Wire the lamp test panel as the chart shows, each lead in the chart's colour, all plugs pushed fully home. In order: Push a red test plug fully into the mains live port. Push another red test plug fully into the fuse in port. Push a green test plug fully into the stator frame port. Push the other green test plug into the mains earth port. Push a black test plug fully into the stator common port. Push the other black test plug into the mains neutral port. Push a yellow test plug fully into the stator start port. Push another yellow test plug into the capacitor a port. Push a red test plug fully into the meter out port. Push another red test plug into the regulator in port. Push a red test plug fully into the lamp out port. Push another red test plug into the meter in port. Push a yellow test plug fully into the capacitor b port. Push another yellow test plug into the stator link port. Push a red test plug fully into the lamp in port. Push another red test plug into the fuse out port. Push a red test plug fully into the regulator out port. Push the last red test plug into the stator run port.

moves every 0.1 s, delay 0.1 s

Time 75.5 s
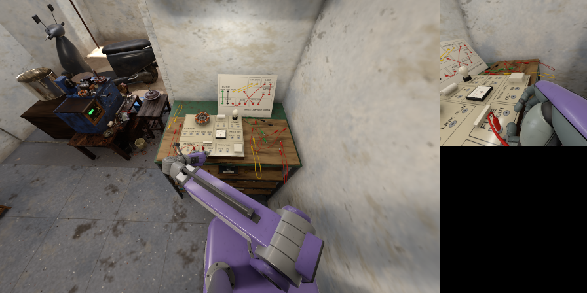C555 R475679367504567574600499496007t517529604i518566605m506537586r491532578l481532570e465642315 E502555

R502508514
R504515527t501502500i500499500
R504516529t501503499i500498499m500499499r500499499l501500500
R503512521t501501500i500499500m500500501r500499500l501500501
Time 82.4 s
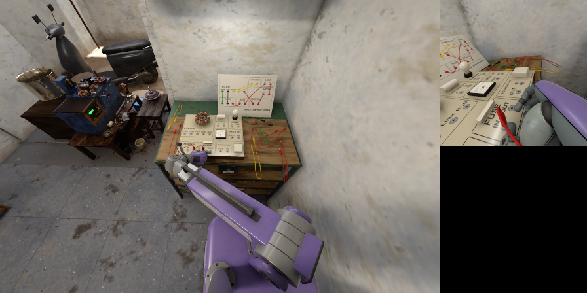C555 R476685373503567574600500496006t517529604i518566605m507536586r491532579l482532570e465647319 E502555

hold
hold
hold
hold
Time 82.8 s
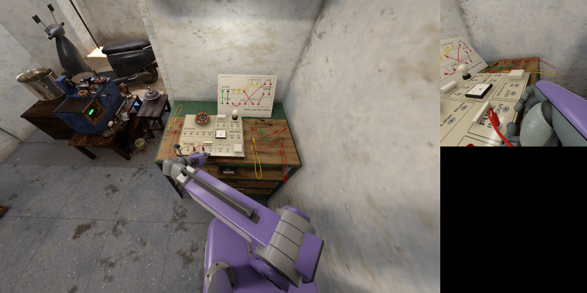C555 R475682367503567575600500496006t517529604i518566605m507536586r491532579l482532570e465644314 E502555

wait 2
R503502514
R505504527t500502500i500499501
R505507529t500502499i500498500r500499498
R503508521t501505498i501496498m500499497r500499496l501500498
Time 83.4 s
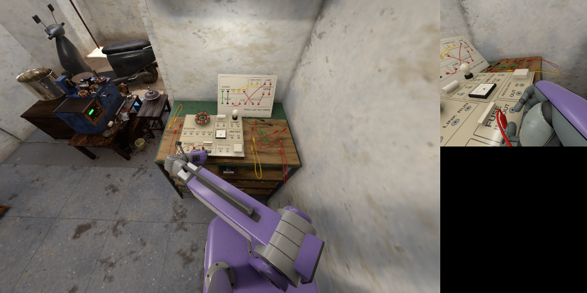C555 R476683374503567574600500495005t517530604i518566605m507536586r491532579l482532570e465645319 E502555

R502507513t500500499i500499499m499501500r500500499l501500500
R501504507t500499500i500500501l500500501
R501501503t500498501m500501502
R501500501i500501501
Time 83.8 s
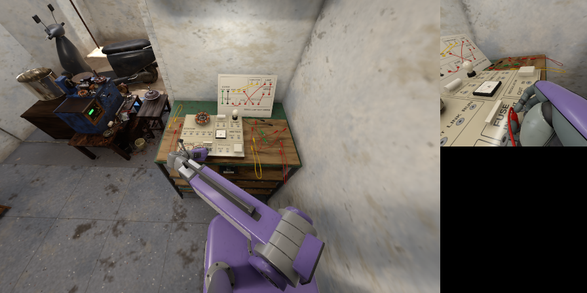C555 R476686379503567574600500496004t518531603i518564605m506536586r491532578l482532570e465648325 E502555

hold
hold
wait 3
Rt500502500i500498499
Rt500505500i501495499
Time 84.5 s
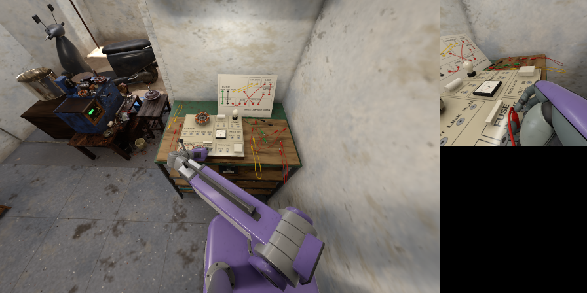C555 R476686379503567574600500496005t518531604i518565605m507536587r491532578l482532570e465648325 E502555

hold
Ri501495499
Ri500495499
Rt500500499i500497499
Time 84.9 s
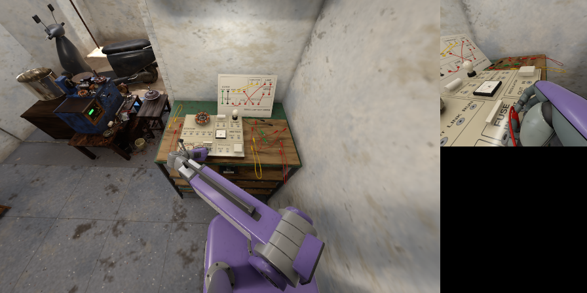C555 R476686379503567574600500496000t518535604i519560604m507536587r491532578l482532570e465648325 E502555

Rt501508495i502490494m500499497r500499496l501500498
Rt502516490i504485489m500498496l502499496
Rt502518489i503483487m500498496r500499496
Rt502518490m500498496r500499496l502500496
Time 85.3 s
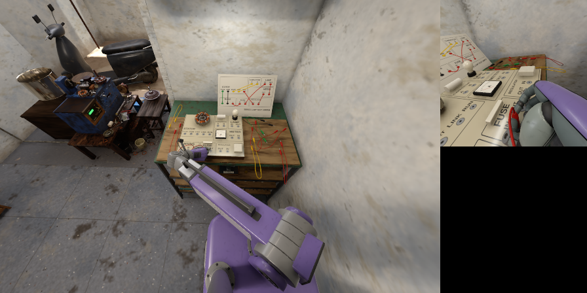C555 R476686379503567574600500496000t518536603i520557604m507536585r491531577l482532569e465648325 E502555

Ri504484488m500498496r500499496l502500496
R502499499t502518489m500499496r500499496l501499496
Ri503483488m500499496r500499496l501499496
Rm500499496r500499496l500499496
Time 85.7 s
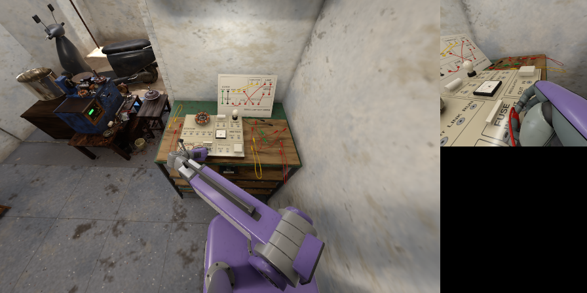C555 R476686379503567575600500496000t518537604i519557603m507533579r491530572l484531563e465648325 E502555

Rm500499496r500499496
R501501500t502518488i504483487m500499496r500499496l500500498
R501503500m500499496r500500496
R501505500
